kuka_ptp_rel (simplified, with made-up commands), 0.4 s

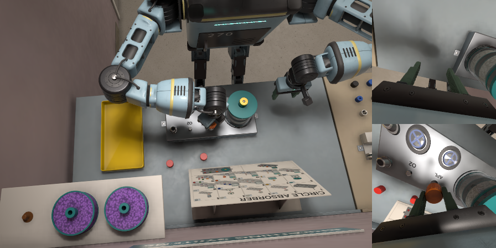R joints 113 33 -98 117 89 -83 -136, 405 -107 112, 1 0 -100, -65 76 0, 39. L joints 123 48 -105 137 -88 80 -90, 328 181 131, 0 0 -100, 4 -100 0, 65. Torso joints 457. Base. Camera 736 -205 1133, -31 0 -95, 7 100 -2

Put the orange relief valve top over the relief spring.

R: PTP_REL {A1 -0.81, A2 -0.33, A3 -0.60, A4 -0.22, A5 -1.12, A6 0.45, A7 -0.07}
R: GRIP(32.2)
L: PTP_REL {A1 -0.01, A2 0.06, A3 -0.01, A4 0.03, A5 -0.02, A6 -0.01, A7 -0.03}
